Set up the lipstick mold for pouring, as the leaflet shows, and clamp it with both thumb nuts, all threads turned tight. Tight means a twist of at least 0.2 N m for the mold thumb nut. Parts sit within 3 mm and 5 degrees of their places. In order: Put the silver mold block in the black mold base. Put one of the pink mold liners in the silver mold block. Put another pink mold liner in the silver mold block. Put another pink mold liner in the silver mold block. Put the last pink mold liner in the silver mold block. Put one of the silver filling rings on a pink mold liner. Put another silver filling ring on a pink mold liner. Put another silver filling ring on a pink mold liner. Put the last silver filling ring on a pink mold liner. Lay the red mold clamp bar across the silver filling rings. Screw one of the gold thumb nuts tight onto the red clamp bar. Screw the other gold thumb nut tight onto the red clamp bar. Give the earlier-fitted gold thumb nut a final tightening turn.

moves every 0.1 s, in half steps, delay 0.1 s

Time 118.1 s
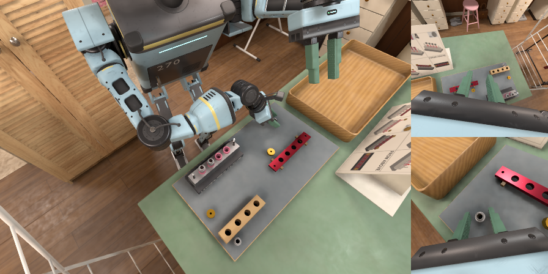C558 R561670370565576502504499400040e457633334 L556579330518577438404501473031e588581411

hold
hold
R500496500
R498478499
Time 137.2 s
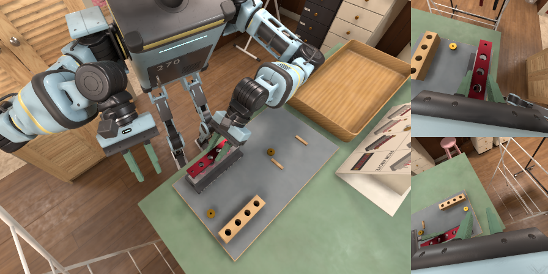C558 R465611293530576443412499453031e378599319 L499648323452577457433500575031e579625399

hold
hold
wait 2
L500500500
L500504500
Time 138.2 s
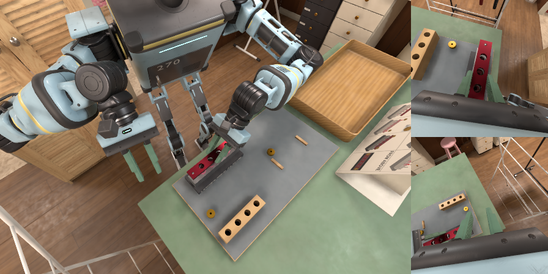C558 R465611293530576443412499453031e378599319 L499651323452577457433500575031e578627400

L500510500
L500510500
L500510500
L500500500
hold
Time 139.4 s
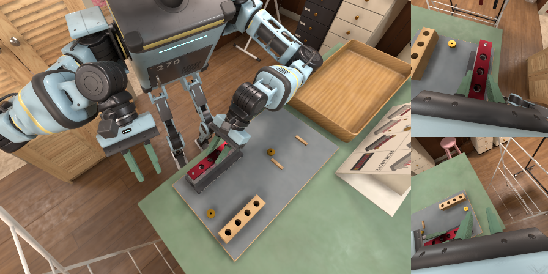C558 R465611293530576443412499453031e378599319 L499652323452577457433500575031e578628400

L502500501
L502502501
L499502502
L499504502
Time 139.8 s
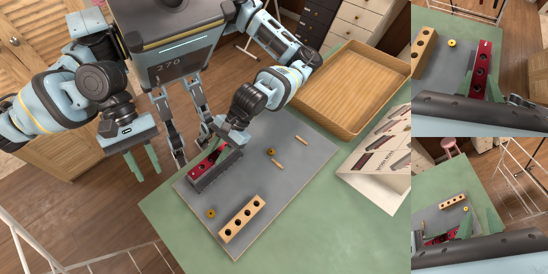C558 R465611293530576443412499453031e378599319 L499652323452577457433500575031e579628400

hold
L497504501
L498504499
hold
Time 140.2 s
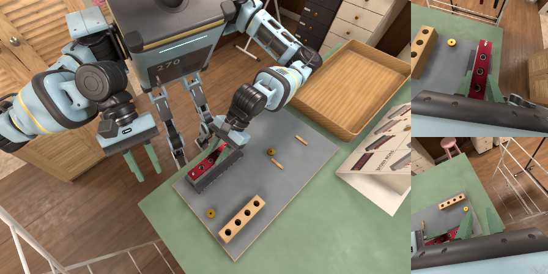C558 R465611293530576443412499453031e378599319 L499653323452577457433500574031e578629400

L499504497
L501504498
hold
L503504499
L504504501
hold
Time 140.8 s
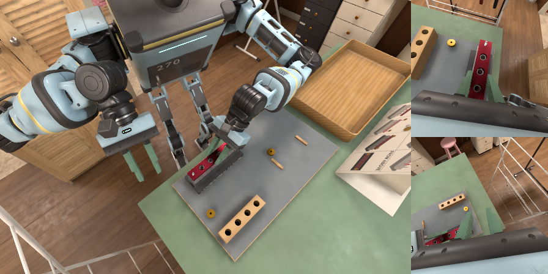C558 R465611293530576443412499453031e378599319 L499653323452577457433500575031e578629400

L500502500
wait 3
L500504500
hold
hold
L500500500500500500514
hold
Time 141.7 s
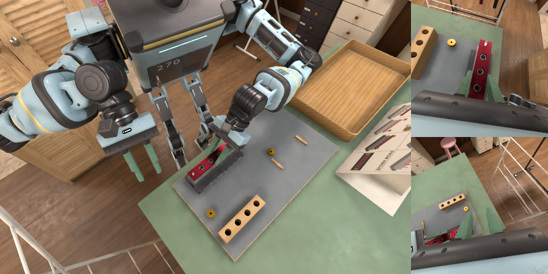C558 R465611293530576443412499453031e378599319 L499653323452577457433500575031e578629400

hold
hold
L500494500
L500476500
L504456500503498499500
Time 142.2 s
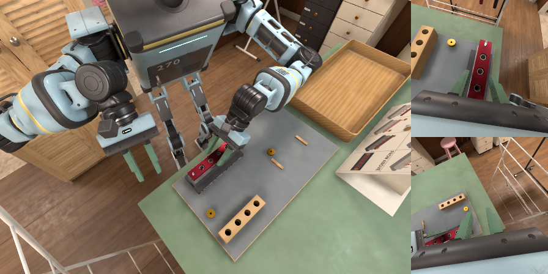C558 R465611293530576443412499453031e378599319 L499653323452577457433500575045e578628400

L518438504506492496500
L535444509513486494500
L553474513519480490500
L563508515521478489500
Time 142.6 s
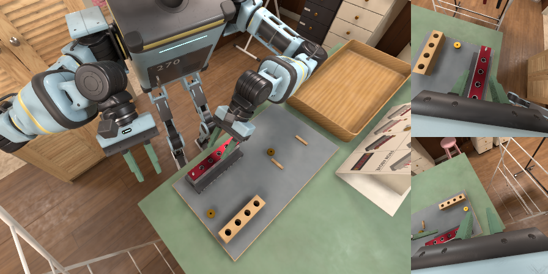C558 R465611293530576443412499453031e378599319 L503642324457580458429498571045e580621399

L566524518524476487500
L566526518524476487500
L568526519524476487500
L568528519524474487500
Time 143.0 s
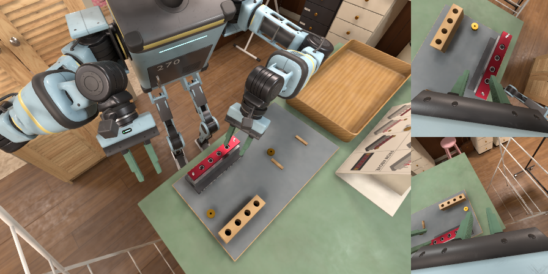C558 R465611293530576443412499453031e378599319 L519646328473591468416494555045e584617402

L566528518524474487500
L565526520524476487500
L565526520524476487500
L565526520524476487500
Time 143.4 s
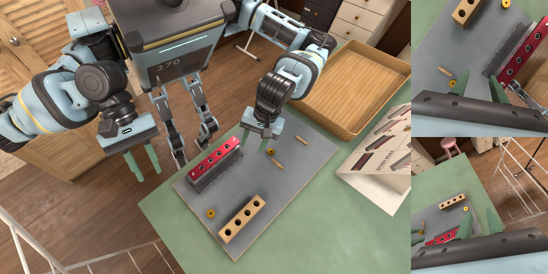C558 R465611293530576443412499453031e378599319 L531651332485597479408494539045e585615403

L565526520524476487500
L561530520521476489500
L549538516517480489500
L538542512514486492500
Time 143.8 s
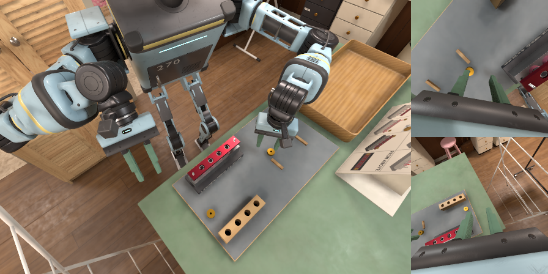C558 R465611293530576443412499453031e378599319 L545657336496600494402497521045e586615405

L519534507508494496500
L508522503
hold
L500502500
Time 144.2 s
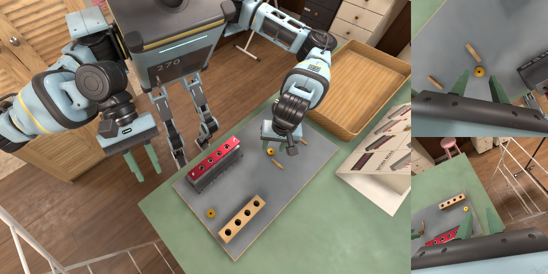C558 R465611293530576443412499453031e378599319 L550664337499600500401499515045e587617405

hold
hold
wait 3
L500510500500498500500
L501522498
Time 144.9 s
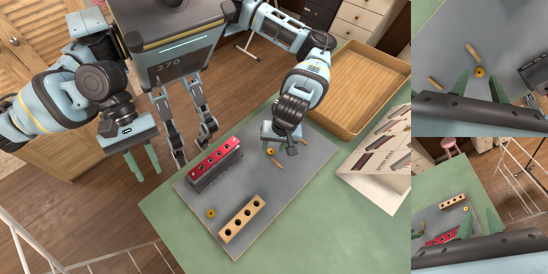C558 R465611293530576443412499453031e378599319 L550665337500600500401500515045e587617406

L501530498
L500530500501500498500
L500524500
L500514500
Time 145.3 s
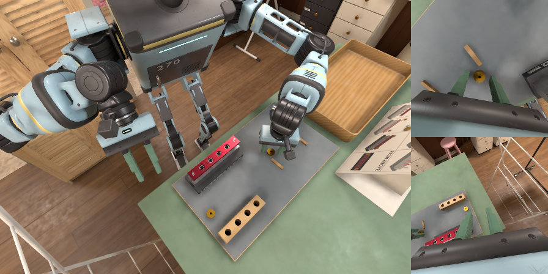C558 R465611293530576443412499453031e378599319 L551671337500600500401500514045e586620406

L500508500
hold
hold
L500498500500500500460
L500498500500500500460
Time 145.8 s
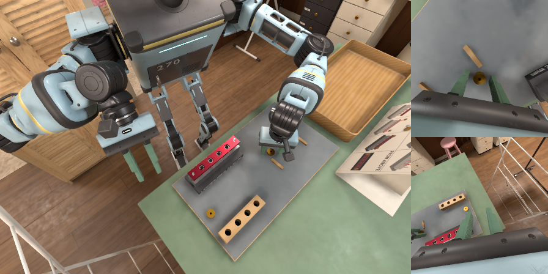C558 R465611293530576443412499453031e378599319 L551672337500600500401500514045e586621406

L500500500500500500460
hold
hold
L500500500500500500469
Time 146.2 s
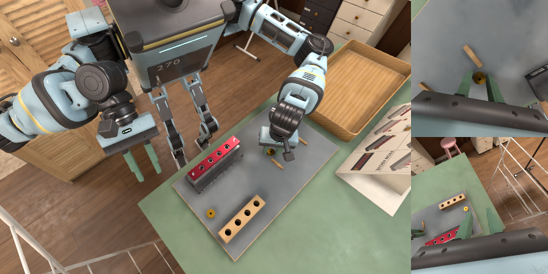C558 R465611293530576443412499453031e378599319 L551672337500600500401500514026e586621406

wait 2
L498496499
L496478500500498500500e503484499
L489458500500492500500e502474494
L474448501500480500500
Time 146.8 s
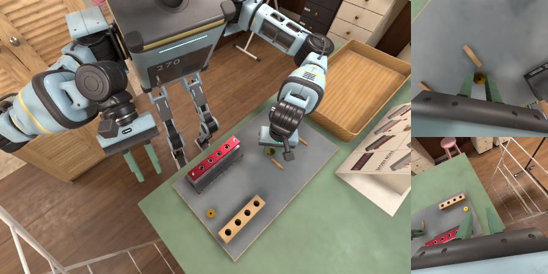C558 R465611293530576443412499453031e378599319 L550670337500600500401500513025e586619405

L457446501500470500500
L451452501500464500500
L448460502500462500500
L448464502500462500500
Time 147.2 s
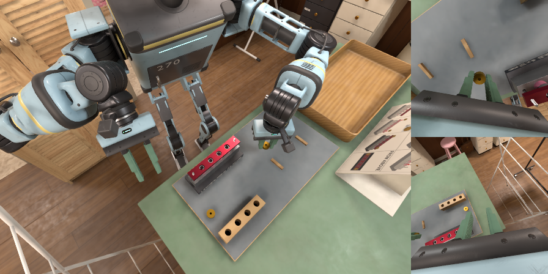C558 R465611293530576443412499453031e378600319 L542659338500600500400500493025e584615402

L448462502500460500500e483470477
L448462502500460500500e483460477
L448464502500462500500e480470478
L448464502500462500500e477470476
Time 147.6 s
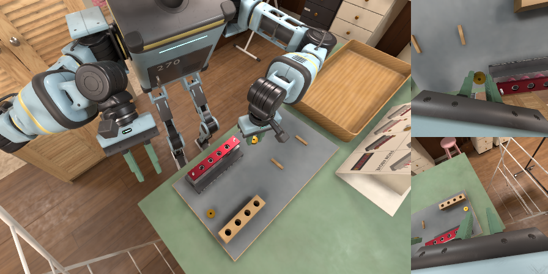C558 R465611293530576443412499453031e378600319 L531651338500600500407500464025e580609397

L451466501500462500500e478458479
L452474502500466500500e481464482
L459486502499470502500
L474504501500480500500
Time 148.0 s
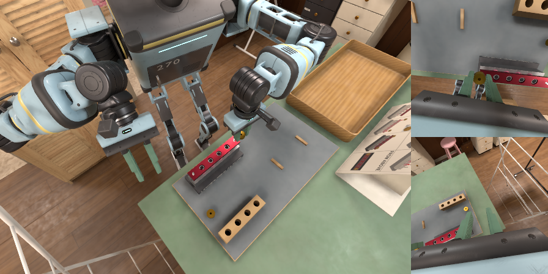C558 R465611293530576443412499453031e378599319 L520644339500600500420500440025e575602392

L489514500
L497514501502498501500
hold
hold
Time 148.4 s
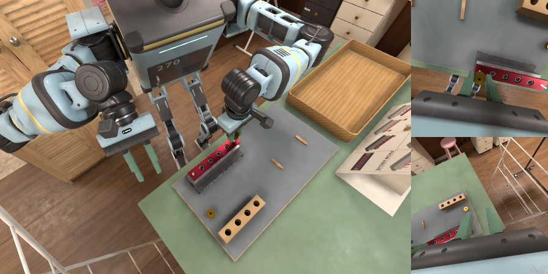C558 R465611293530576443412499453031e378600319 L517646339500600501426501433025e573602390

hold
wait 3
L501506498498500499500
L501512498496500500500
L501514498
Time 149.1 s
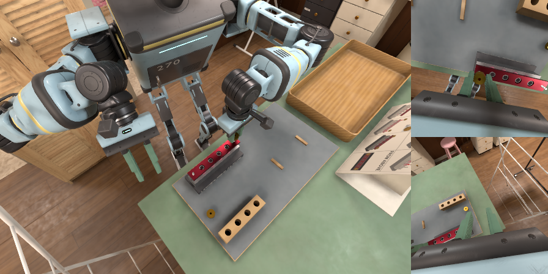C558 R465611293530576443412499453031e378600319 L517647339500600500426500433025e573603390

L500512500
L500512500
L500512500
L500508500
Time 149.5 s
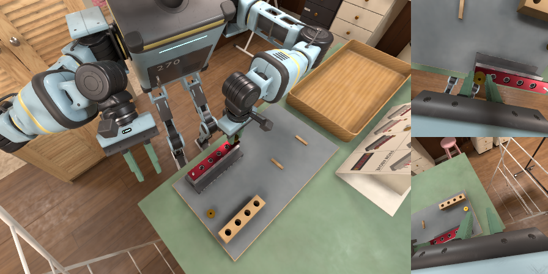C558 R465611293530576443412499453031e378600319 L517650339500600499426499433025e574604391

hold
hold
L501500498500518500500
L501500498500538500500
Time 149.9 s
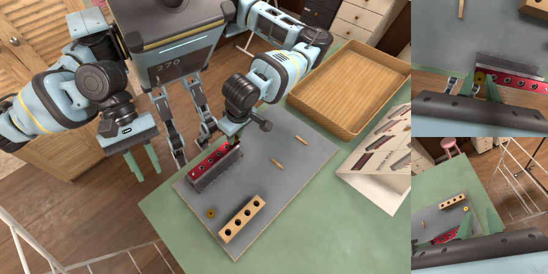C558 R465611293530576443412499453031e378600319 L517650339500600499425499434025e574605391

L501500498500568500500
L501500498500596500500
L501500498500610500500
L501500498500612500500
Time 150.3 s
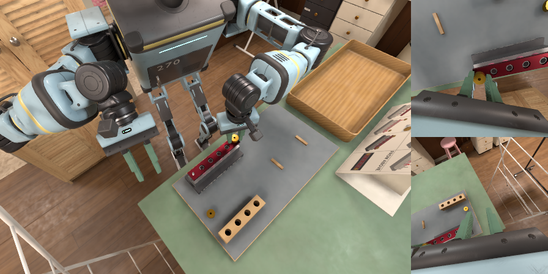C558 R465611293530576443412499453031e378600319 L517650339499600499401499485025e574605391

L500500500500612500500
L500500500500612500500
L503500499500614500500
L503500499500612500500
